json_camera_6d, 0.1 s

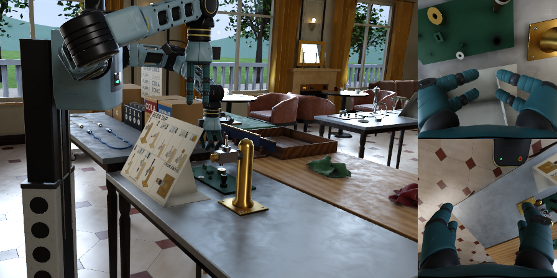R -29 -108 1048, -4 97 22, -3 -22 97, 112, tips 19 -66 131, 19 66 131, -19 66 131, -19 -66 131. L 4 45 1595, -4 98 22, 34 22 -91, 24, tips 19 20 110, 19 -20 110, -19 -21 110, -19 21 110. Base. Camera 544, 4 -98 -22
{"right": {"position": [-0.029, -0.108, 1.048], "rotation": [-0.999, -0.031, -0.039, -0.031, -0.220, 0.975], "gripper": 0.112, "thumb": [0.019, -0.066, 0.131], "index": [0.019, 0.066, 0.131], "middle": [-0.019, 0.066, 0.131], "ring": [-0.019, -0.066, 0.131]}, "left": {"position": [0.004, 0.045, 1.595], "rotation": [0.938, -0.035, 0.344, 0.343, 0.217, -0.914], "gripper": 0.024, "thumb": [0.019, 0.020, 0.110], "index": [0.019, -0.020, 0.110], "middle": [-0.019, -0.021, 0.110], "ring": [-0.019, 0.021, 0.110]}, "base": [0.000, 0.000, 0.000]}

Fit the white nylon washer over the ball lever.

{"right": {"position": [-0.029, -0.108, 1.048], "rotation": [-0.999, -0.029, -0.038, -0.031, -0.218, 0.975], "gripper": 0.112, "thumb": [0.019, -0.066, 0.131], "index": [0.019, 0.066, 0.131], "middle": [-0.019, 0.066, 0.131], "ring": [-0.019, -0.066, 0.131]}, "left": {"position": [-0.024, 0.081, 1.650], "rotation": [0.955, -0.023, 0.296, 0.293, 0.219, -0.931], "gripper": 0.033, "thumb": [0.019, 0.025, 0.109], "index": [0.019, -0.025, 0.110], "middle": [-0.019, -0.026, 0.110], "ring": [-0.019, 0.027, 0.109]}, "base": [0.000, 0.000, 0.000]}
